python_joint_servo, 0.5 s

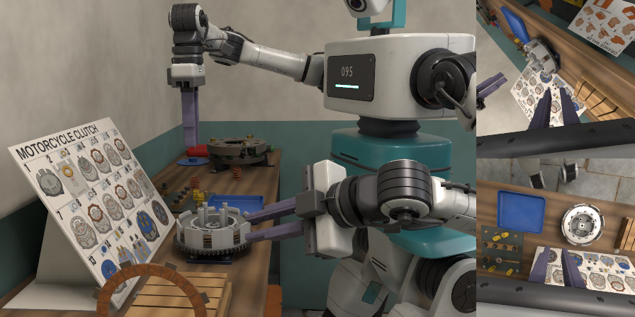R joints 106 20 -89 82 -76 99 -95, 488 -71 1040, 0 0 -100, 38 93 0, 26. L joints -9 44 18 116 100 -67 11, 445 246 941, 50 -77 -40, 19 55 -82, 20. Torso joints 343. Base. Camera 657 900 1196, -27 -94 -20, -96 28 -2
right.servo_j([1.849, 0.343, -1.552, 1.424, -1.325, 1.719, -1.652])
right.gripper.move(0.026)
left.servo_j([-0.164, 0.773, 0.315, 2.021, 1.744, -1.164, 0.188])
left.gripper.move(0.020)
torso.move(0.343)
base.move(0.000, 0.000, 0.000)

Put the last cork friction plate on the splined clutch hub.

left.servo_j([-0.123, 0.890, 0.463, 1.902, 1.636, -1.187, -0.150])
